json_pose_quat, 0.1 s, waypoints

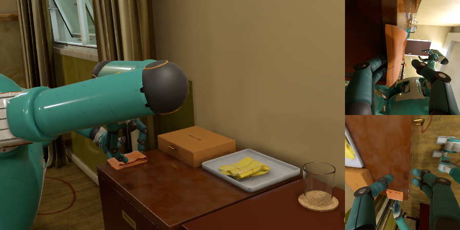R 368 -123 154, 25 17 -95, -97 -1 -26, 40, tips 0 -29 146, 12 28 147, -12 28 147. L 476 247 17, 0 -100 -9, 1 -9 100, 39, tips 0 28 145, 12 -28 146, -12 -28 146. Base. Camera -34 -1065 520, 48 84 -26, 86 -51 -7
{"right": {"position": [0.368, -0.123, 0.154], "rotation": [0.151, -0.711, 0.686, -0.032], "gripper": 0.040, "thumb": [0.000, -0.029, 0.146], "index": [0.012, 0.028, 0.147], "middle": [-0.012, 0.028, 0.147]}, "left": {"position": [0.476, 0.247, 0.017], "rotation": [0.673, 0.740, 0.003, 0.000], "gripper": 0.039, "thumb": [0.000, 0.028, 0.145], "index": [0.012, -0.028, 0.146], "middle": [-0.012, -0.028, 0.146]}, "base": [0.000, 0.000, 0.000]}

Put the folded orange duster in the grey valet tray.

{"right": {"position": [0.368, -0.123, 0.153], "rotation": [0.153, -0.711, 0.686, -0.031], "gripper": 0.039}, "left": {"position": [0.476, 0.247, 0.016], "rotation": [0.677, 0.736, 0.005, -0.003], "gripper": 0.025, "thumb": [0.000, 0.020, 0.145], "index": [0.012, -0.020, 0.146], "middle": [-0.012, -0.020, 0.146]}}
